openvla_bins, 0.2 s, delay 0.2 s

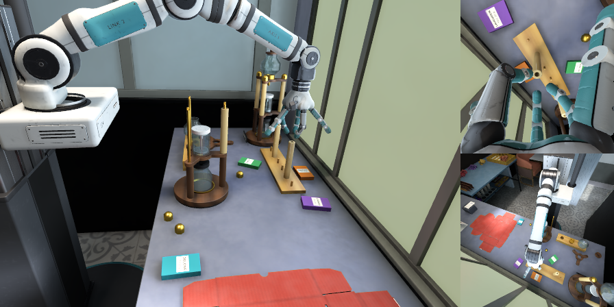R 225 -77 941, -5 90 43, -21 -43 88, 35, tips 0 -25 146, 112 -36 130, 15 21 147, -15 20 146, -113 -36 129. Base. Camera 531, 4 -90 -43

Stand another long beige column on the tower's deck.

128 139 134 128 128 128 56 128 128 128 128 128 128 128 128 128 128 128 128 128 128 128 128 128 128
